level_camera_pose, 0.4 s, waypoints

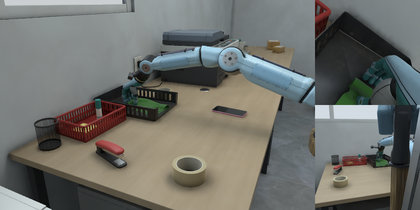R -147 462 1298, 0 100 0, -82 0 58, 34, tips 15 20 125, 21 69 126, 4 69 126, -12 69 122, -27 71 110. Camera 483, -1 35 94, 100 2 0
R463615575500600500418500558034t500500500i500500500m500500500r500500500l500500500

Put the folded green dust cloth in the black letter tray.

R462617576500600501420499560049t500492500i500505500m500506500r500505500l500505500
